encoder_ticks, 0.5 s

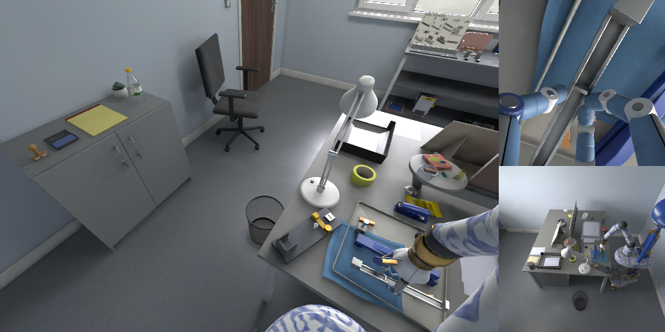R joints 10 25 0 128 -1 28 -7, 409 -69 66, -1 -1 -100, 100 -6 0, 13, tips 0 -25 146, 8 7 143, -2 7 145. Torso joints 478. Base. Head 31 46. Camera 9 193 764, 59 36 -72, 52 -85 0
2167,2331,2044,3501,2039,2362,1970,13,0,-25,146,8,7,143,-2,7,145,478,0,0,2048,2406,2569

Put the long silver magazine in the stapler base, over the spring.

2167,2279,2044,3493,2040,2424,1969,0,0,-3,136,-7,-4,132,14,-12,129,478,0,0,2048,2406,2569
